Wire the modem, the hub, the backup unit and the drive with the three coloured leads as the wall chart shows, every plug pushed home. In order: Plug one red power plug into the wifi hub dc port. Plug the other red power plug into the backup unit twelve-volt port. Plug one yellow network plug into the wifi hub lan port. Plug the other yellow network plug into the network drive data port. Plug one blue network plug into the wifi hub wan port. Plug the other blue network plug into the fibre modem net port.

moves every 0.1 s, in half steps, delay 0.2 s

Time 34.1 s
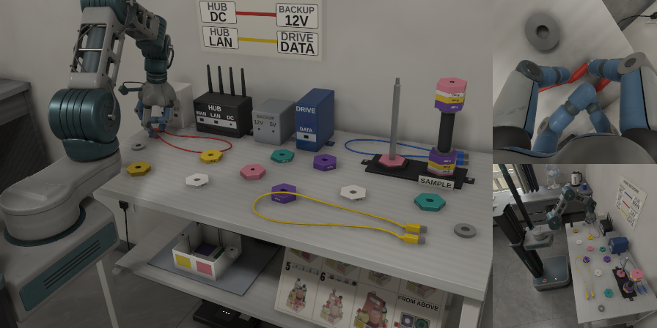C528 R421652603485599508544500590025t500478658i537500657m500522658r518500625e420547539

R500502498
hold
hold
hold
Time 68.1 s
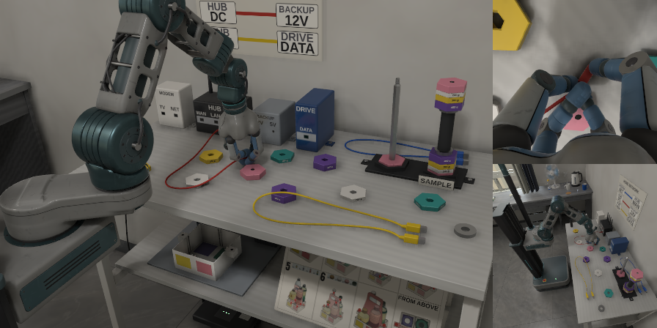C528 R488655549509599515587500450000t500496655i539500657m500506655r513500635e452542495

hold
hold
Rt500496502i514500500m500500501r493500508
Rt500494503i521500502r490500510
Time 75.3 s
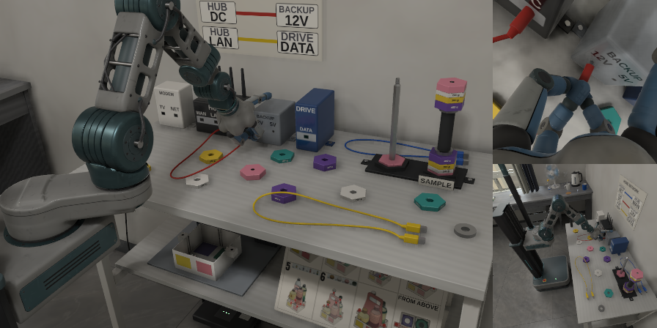C528 R492649575531578554583507444000t500496652i625500636m500508657r513500638e450543499

R508498520t500497506m500492494r485500512
R509496523t500499506r484500513
R509496523t500497504m500488492
R508496520t500501500m500484490
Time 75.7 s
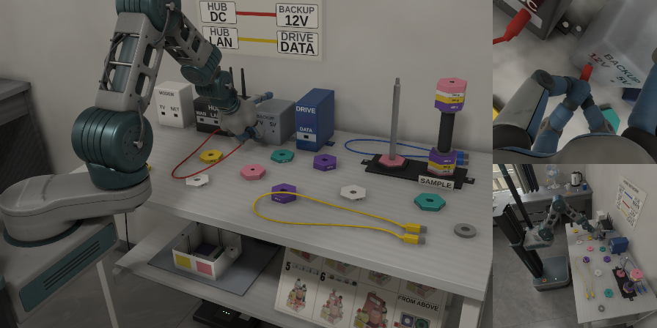C528 R493649575530579554582507444000t500495656i625500636m500509657r513500638e450543500

Rt500502496m500482489
hold
hold
R505498515t500504495m500490495r489500510
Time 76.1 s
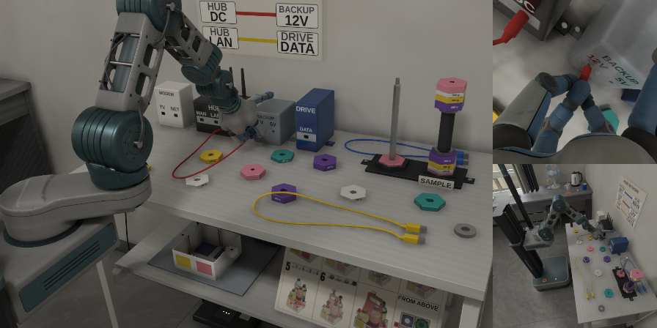C528 R493649575530579554582507444000t500493658i625500636m500509656r513500638e450543500

R502498511t500505494m500486492r485500512
R499500504t500507493m500483490r484500513
R498500500t500508494m500482489
R497500497t500509496
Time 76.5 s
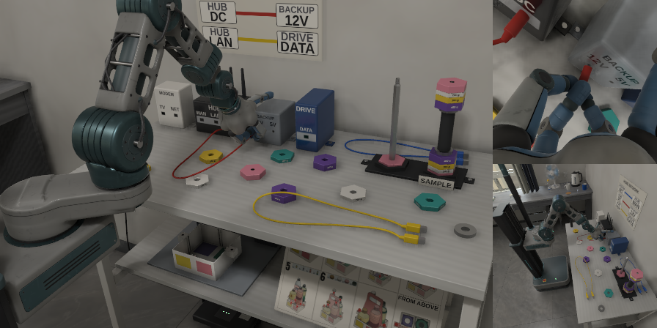C528 R493649575530578554582507444000t500494655i625500636m500509656r513500638e450543500

R495498495t500509498
hold
R499500496
hold
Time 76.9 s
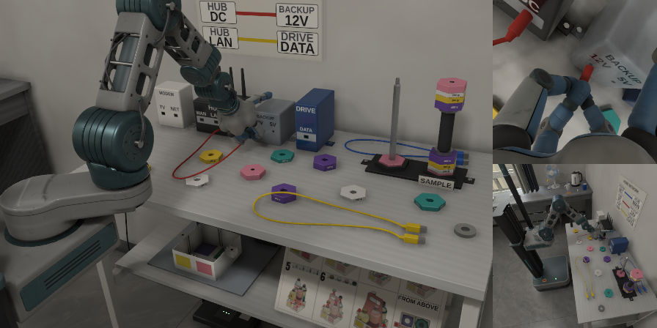C528 R492649575530578555583507444000t500496654i625500636m500509656r513500638e450543499

hold
R498500500
R496502501
R495502503
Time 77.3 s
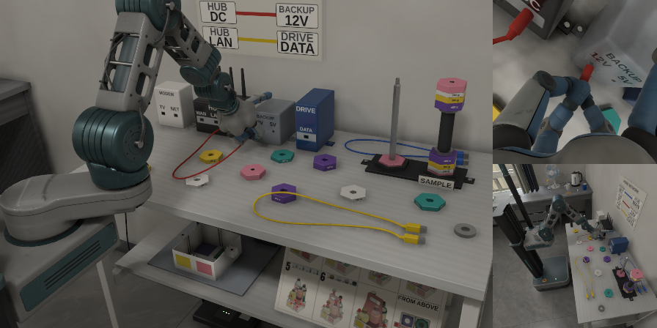C528 R492649575530578555583507444000t500496655i625500636m500509656r513500638e450543499

R497500505
hold
R499500504
hold
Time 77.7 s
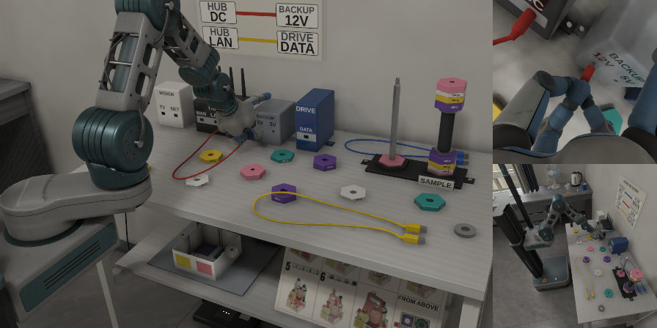C528 R491650575530578555583507444000t500496655i625500636m500509656r513500638e449543499

hold
R501500504
R503498507
R506498510
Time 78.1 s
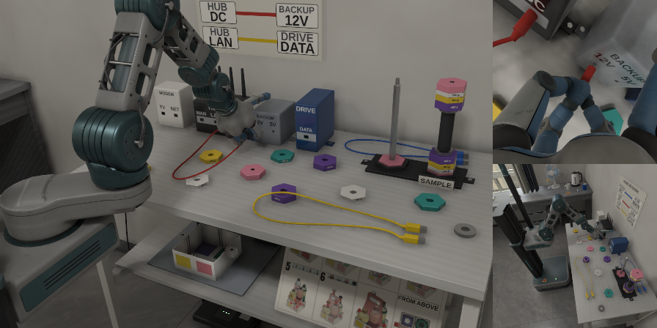C528 R491650575530578555583507444000t500496655i625500636m500509656r513500638e449543499

R509498513
R509498514
R508496516
R510496519
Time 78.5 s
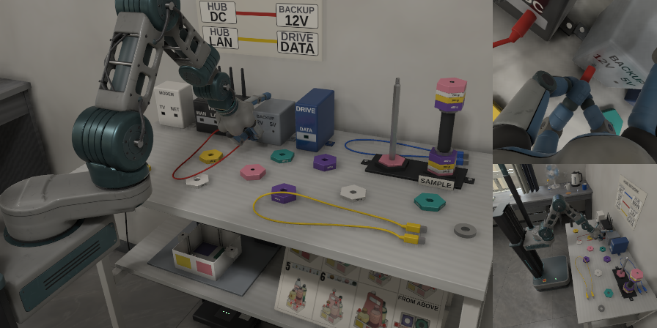C528 R492650575530578555583507444000t500496655i625500636m500508656r513500638e450543500

hold
Rt500498500m500491495r489500510
Rt500497500m500488492r486500512
Rt500496499m500485490r484500512
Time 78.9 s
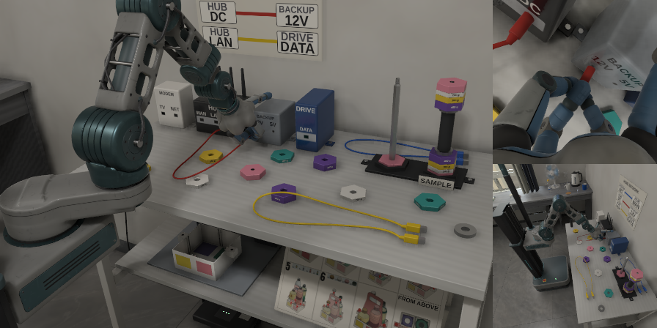C528 R492650576530579554582507444000t500497655i625500636m500508656r513500638e450543500

Rt500497499m500483489r484500513
Rm500482489
Rt500502500m500482488
R501498504
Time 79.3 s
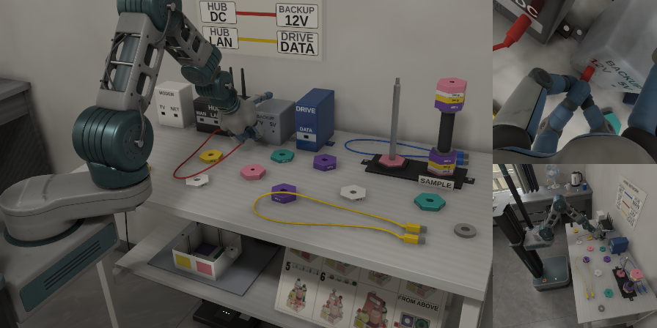C528 R493650577530578554582507444000t500493654i625500636m500508656r513500638e450544501

R500500502
hold
hold
Rt500495503m500503500r499500499
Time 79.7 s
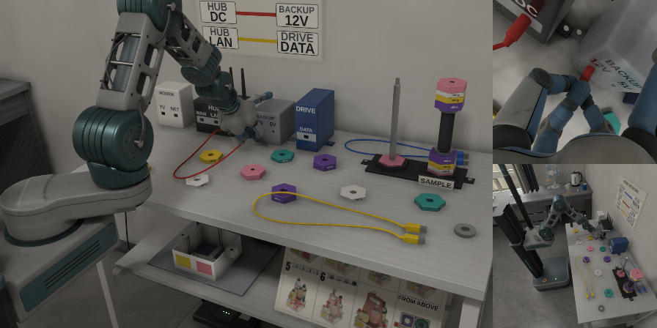C528 R493650577530578555582507444000t500493655i625500636m500508656r513500638e450544501

Rt500484501m500508500r504500493
Rt500488498m500508500
Rt500485500m500508500
Rt500487502m500508499
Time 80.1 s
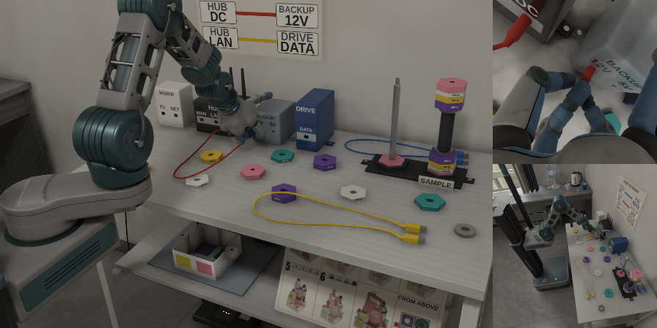C528 R493650577530578555583507444008t500485657i625500636m500512656r514500635e450544501

Rt500490504m500508500
Rt500498502m500507501
Rt500503500i501500499
Rt500505499
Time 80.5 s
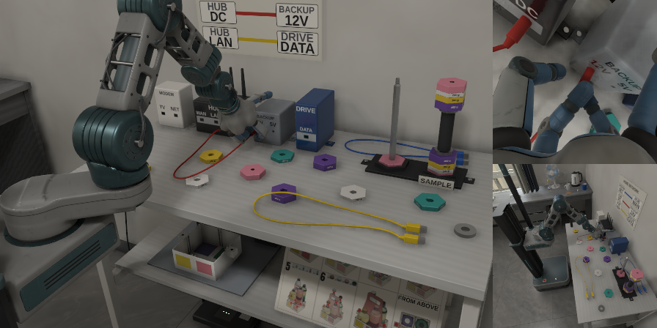C528 R493650577530578555583507444032t500470658i625500636m500521656r517500631e450544501

Rm500501501
hold
hold
R493486488
R486472474
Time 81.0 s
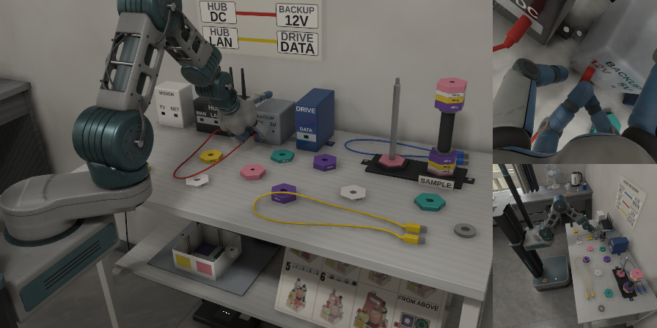C528 R493650577530578555583507444030t500475657i626500636m500524657r517500631e450544501

R480464462e479476450
R475464457
R471462450
R469466447
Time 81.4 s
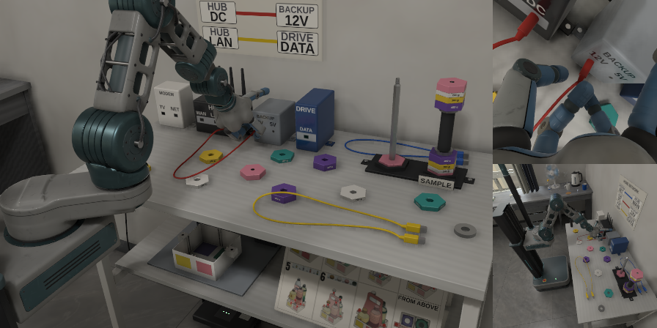C528 R490645572530578555583507444030t500475657i626500636m500524657r517500631e447540494

R480480464
hold
hold
hold
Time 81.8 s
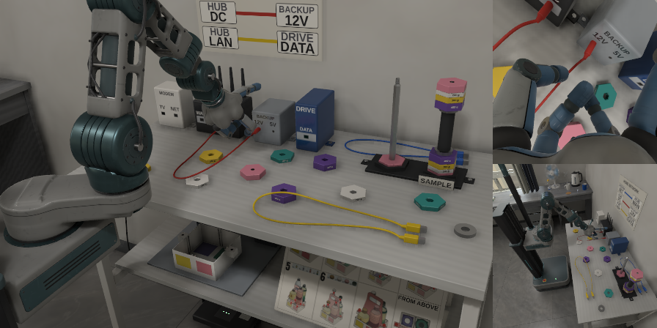C528 R484638562531577555583507444030t500475657i626500636m500524657r517500631e442535483

Rt500487500i497500502m500511500r493500508
Rt500486500i483500513r485500514
Ri482500514m500511500r485500514
Ri481500513m500508500r485500511
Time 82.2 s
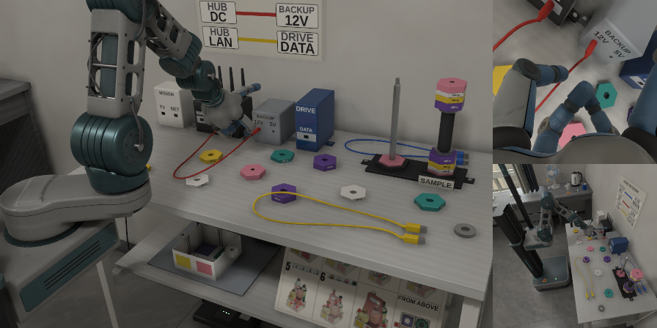C528 R484638562530578555583507444034t500473657i626500636m500526657r516500632e442535483

Ri480500511r486500508
Ri480500510r486500506
Ri479500509r486500506
Ri479500507r486500505
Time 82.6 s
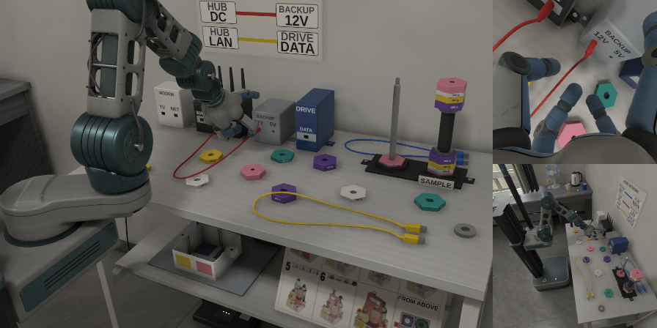C528 R484638562530578555583507444057t500461657i605500651m500538657r498500647e442535483

Ri479500506r486500504
Ri479500504r486500503
Ri483500502r486500503
Ri487500501r486500503
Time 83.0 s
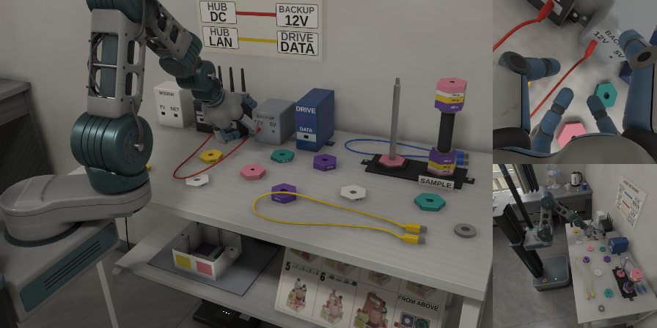C528 R484638562530578555583507444059t500461657i580500661m500539657r482500654e442535483

Ri505500497r489500502
Ri481500500r486500501
Rr488500501
Ri478500499
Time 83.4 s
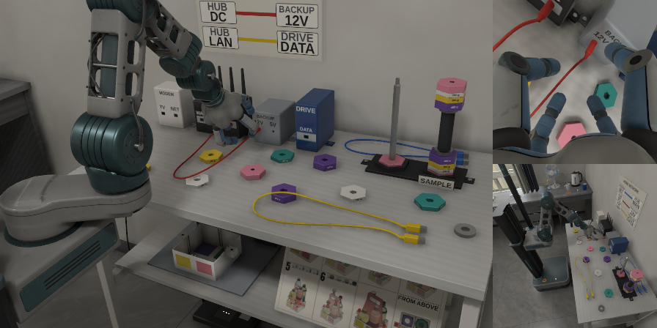C528 R484638562530578555583507444059t500461657i564500663m500539657r466500657e442535483

Ri479500497r496500500
Ri479500496
Ri479500495
Ri480500494
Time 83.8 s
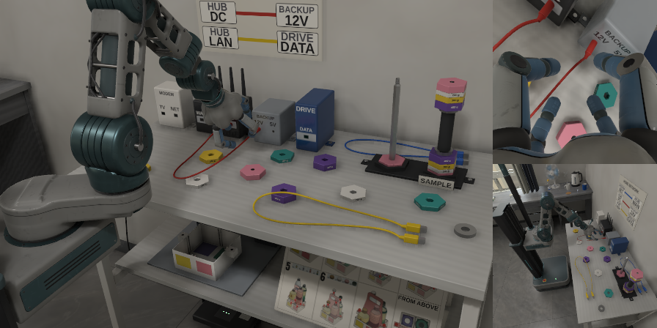C528 R484638562530578555583507444059t500461657i544500662m500539657r455500658e442535483

Ri481500492
Ri481500491
Ri482500490
Ri483500489
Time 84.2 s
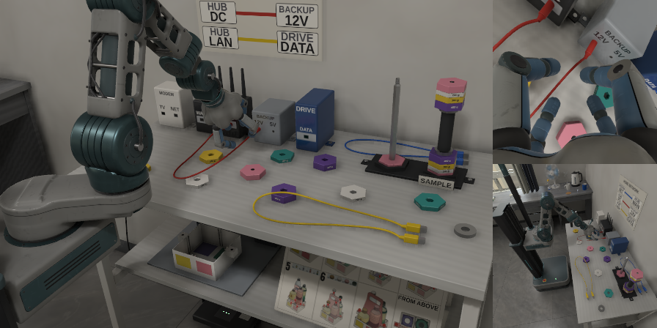C528 R484638562530578555583507444059t500461657i520500656m500539657r455500657e442535483

Ri484500488
Ri485500487m500489500
Ri486500486m500492502
Ri487500485m500481493
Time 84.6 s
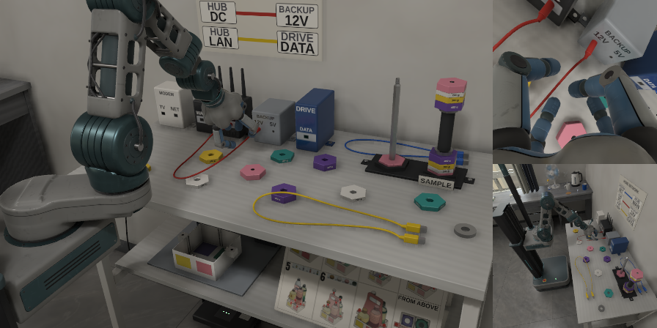C528 R484638562530578555583507444059t500461657i499500644m500539657r455500657e442535483

Ri488500485m500481493
Ri489500484m500481492
Ri492500486m500482490
Ri495500489m500483489
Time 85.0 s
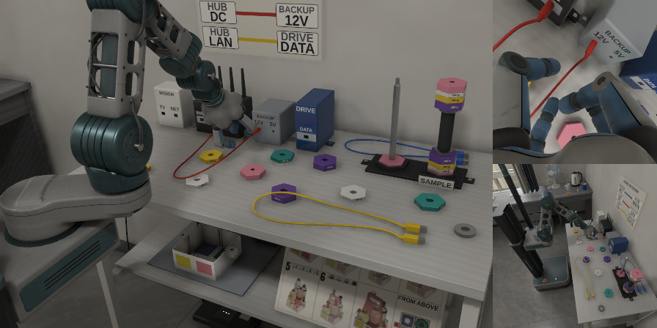C528 R484638562530578555583507444042t500461657i483500627m500522654r455500657e442535483

Ri498500491m500484488
Ri499500492m500485487
Ri500500493m500486487
Ri500500493m500487486
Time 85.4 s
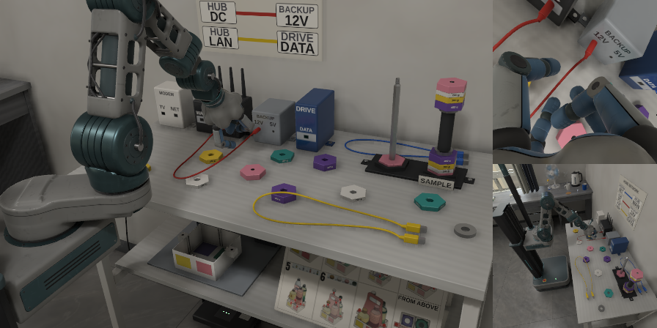C528 R484638562530578555583507444022t500461657i476500613m500502643r455500657e442535483

Ri500500493m500488485
Ri501500493m500489485
Ri501500495m500490484r512500500
Rm500490484r508500502
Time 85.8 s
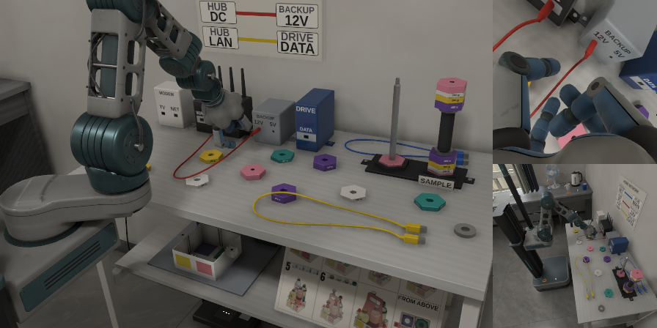C528 R484638562530578555583507444008t500461657i475500603m500488629r455500657e442535483

Rm500491484r512500500
Rm500491484r514500498
Rr515500497
Rm500492485r515500497
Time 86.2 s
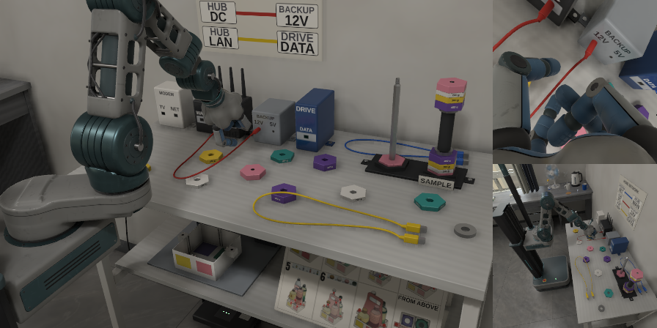C528 R484638562530578555583507444003t500461657i476500594m500483622r465500658e442535483

Rr514500496
Rr514500496
Rr514500495
Rr513500495
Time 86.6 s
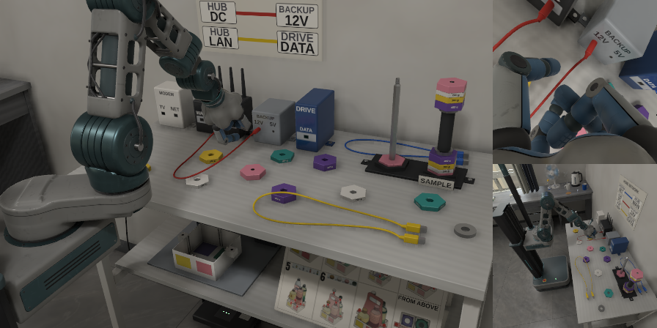C528 R484638562530578555583507444003t500461657i476500593m500483621r481500655e442535483

Rr513500494
Rr513500494
hold
R503500495500502500500
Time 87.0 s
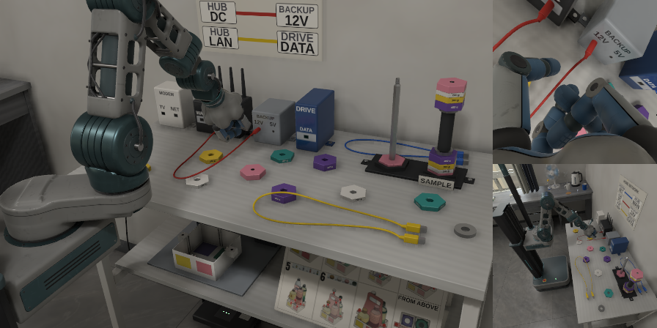C528 R484638562530578555583507444003t500461657i476500593m500483621r496500650e442535483

R529502466501514506500m500493485
R557504433501528513500
R571506418503534513500
R571508418503534513500
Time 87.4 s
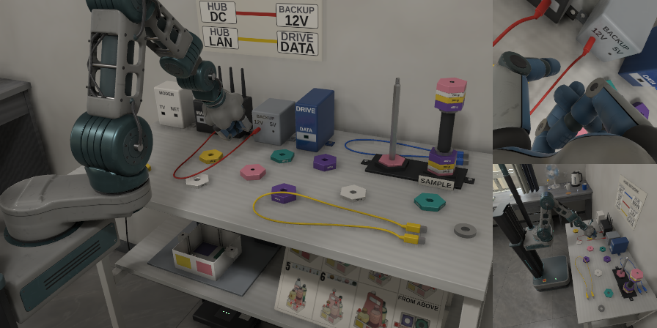C528 R487638560531578554580509441003t500461657i477500593m500483621r504500646e442535481

R570508420503532513500m500493485
R571508418504534511500
R571508418505534512500
R571506418506534510500
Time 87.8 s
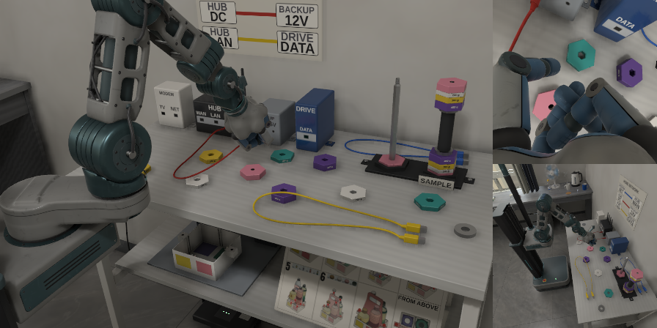C528 R503640542536581547562517423003t500461657i477500592m500483621r505500646e447535474

R571506418504534509500e526508467
R571506418504534509500
R571506418506534508500
R570508420507536506500
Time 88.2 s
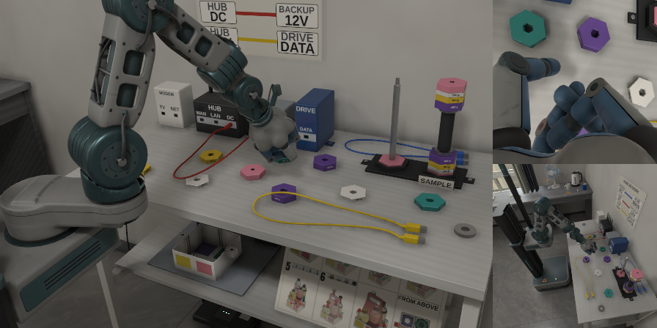C528 R521642522541582539535525410002t500461657i477500592m500483621r505500646e454537466

R568508420507536506500
R568506420507534506500
R571506418509534504500
R571508418509536504500
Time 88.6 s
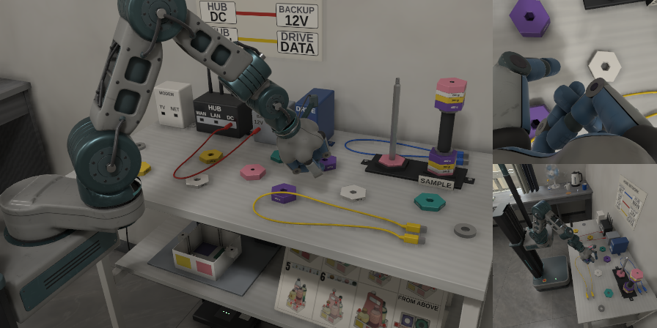C528 R534643506545583533512531406002t500461657i477500592m500483621r505500646e459538462

R571508418507536504500
R570506420508534502500
R570506420510534500500e534526469
R568508420510534500500e535530467
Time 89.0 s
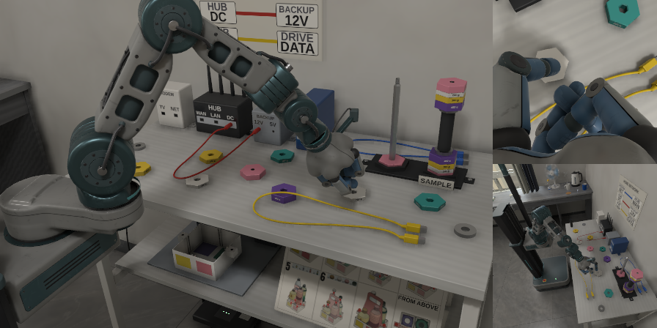C528 R550645489550583526486537408002t500461657i477500592m500483621r505500646e467542457

R563510425510532500500
R559514434508530500500
R542524452506522499500
R525532471504512499500
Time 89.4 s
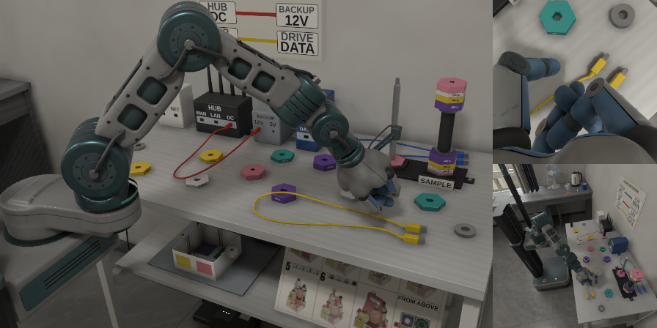C528 R565647471554582519464543417002t500461657i477500592m500483621r505500646e474548451

R511522488
R503508497500502498500
hold
hold
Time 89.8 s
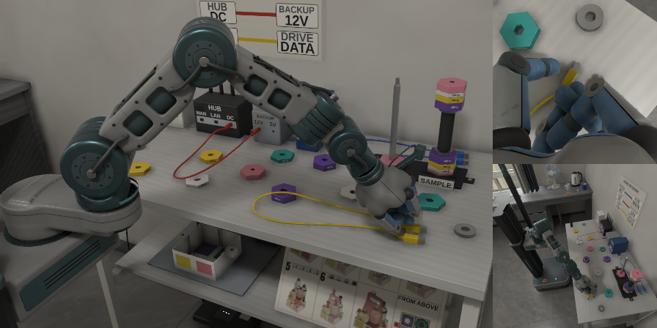C528 R572652464555582516455546423002t500461657i477500592m500483621r505500646e480554449

R501508502498486500500
R503518503498472500500
R504524499500474498500
R500526498500484498500
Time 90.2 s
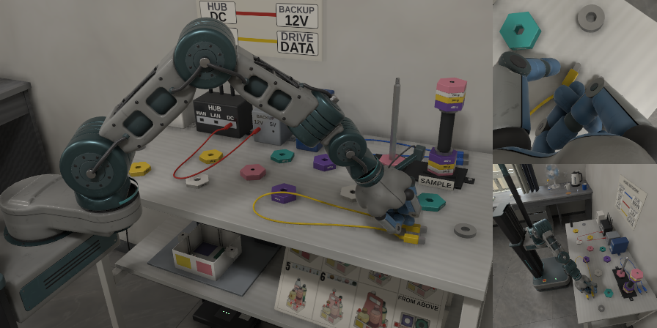C528 R572653464555581517458546422002t500461657i477500592m500483620r505500646e480555448

R500524502
R500518500500498500500
R500510500
hold
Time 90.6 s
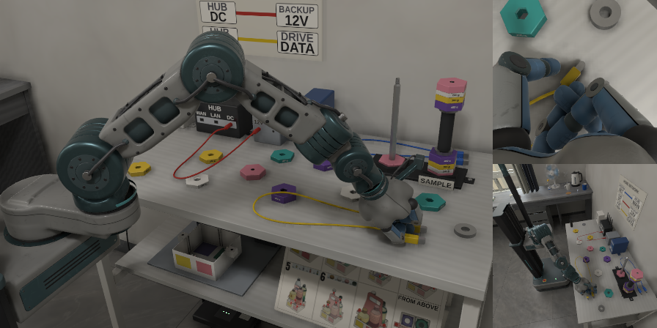C528 R573658464553581524469546417002t500461657i477500592m500483620r505500646e483559444

hold
Rt500515502
hold
R500502498t500516500
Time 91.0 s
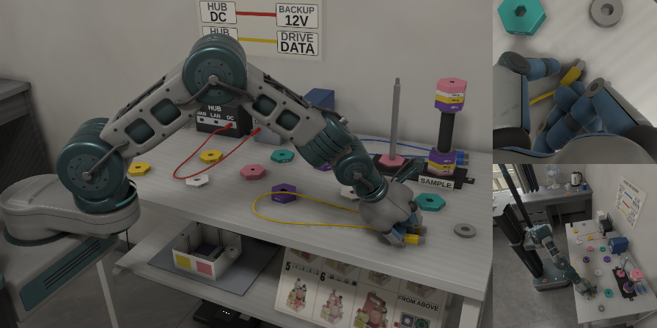C528 R573659465553581525469546417002t500461657i477500592m500483620r506500645e484560444

Rt500517497
Rt500522494
Rt500522494r501500499
Rt500525491
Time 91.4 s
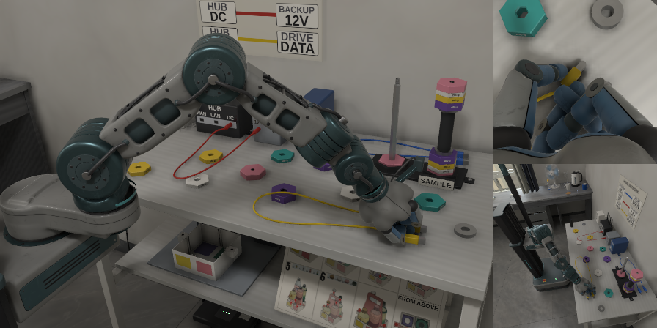C528 R573659465554581525469546417000t500474660i477500592m500483620r505500645e484560444

Rt500529486
Rt500533481m500493485r499500501
Rr498500502
Rr497500504
